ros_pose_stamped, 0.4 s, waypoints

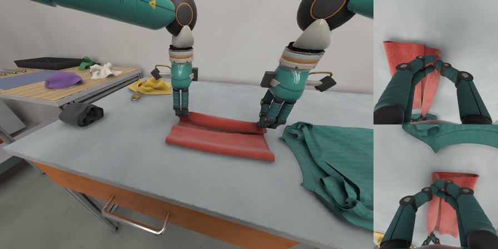R 524 -115 217, 14 2 -99, -99 -8 -15, 0, tips 0 -4 145, 12 6 145, -12 7 146. L 538 120 210, 8 0 -100, 99 9 8, 0, tips 0 7 146, 12 -10 147, -12 -9 147. Base. Head 14 35. Camera 193 22 410, 79 20 -58, 25 -97 0
right_pose: {position: {x: 0.5236, y: -0.1147, z: 0.2167}, orientation: {x: -0.732, y: 0.677, z: -0.046, w: 0.057}}
right_gripper: {position: 0.0000}
right_thumb: {thumb_x: 0.0000, thumb_y: -0.0037, thumb_z: 0.1448}
right_index: {index_x: 0.0115, index_y: 0.0055, index_z: 0.1454}
right_middle: {middle_x: -0.0115, middle_y: 0.0068, middle_z: 0.1457}
left_pose: {position: {x: 0.5376, y: 0.1195, z: 0.2104}, orientation: {x: 0.673, y: 0.738, z: 0.027, w: 0.031}}
left_gripper: {position: 0.0000}
left_thumb: {thumb_x: 0.0000, thumb_y: 0.0068, thumb_z: 0.1459}
left_index: {index_x: 0.0115, index_y: -0.0097, index_z: 0.1465}
left_middle: {middle_x: -0.0115, middle_y: -0.0091, middle_z: 0.1467}
base: {forward: 0.0000, left: 0.0000, turn_left: 0.000}
head: {pan: 0.249, tilt: 0.619}

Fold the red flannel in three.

right_pose: {position: {x: 0.5236, y: -0.1149, z: 0.2161}, orientation: {x: -0.732, y: 0.678, z: -0.046, w: 0.057}}
right_thumb: {thumb_x: 0.0000, thumb_y: 0.0218, thumb_z: 0.1286}
right_index: {index_x: 0.0115, index_y: -0.0136, index_z: 0.1352}
right_middle: {middle_x: -0.0115, middle_y: -0.0133, middle_z: 0.1354}
left_pose: {position: {x: 0.5193, y: 0.1217, z: 0.2180}, orientation: {x: 0.673, y: 0.736, z: 0.050, w: 0.050}}
left_thumb: {thumb_x: 0.0000, thumb_y: -0.0214, thumb_z: 0.1287}
left_index: {index_x: 0.0115, index_y: 0.0124, index_z: 0.1365}
left_middle: {middle_x: -0.0115, middle_y: 0.0129, middle_z: 0.1358}
head: {pan: 0.251, tilt: 0.621}
